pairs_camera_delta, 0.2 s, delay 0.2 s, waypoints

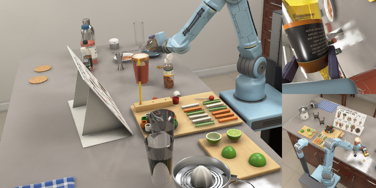R 71 -229 1822, -61 5 79, 29 94 17, 60. Base. Camera 714, -8 -90 -43

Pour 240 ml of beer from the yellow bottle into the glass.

position x=+0 y=-1 z=+0 rotation rx=+0.2 ry=+0.0 rz=+0.0 grip=-15 | base forward=+0 left=-1 turn_left=+0.0
